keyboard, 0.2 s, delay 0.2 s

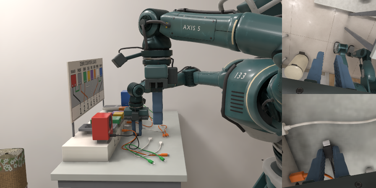R -28 378 1357, 1 99 12, 99 1 -13, 16. L 34 150 663, 0 100 0, 9 0 100, 22. Base. Camera 392, 0 14 99, 100 3 0

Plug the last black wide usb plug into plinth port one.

R> a1 r11 q2 x16
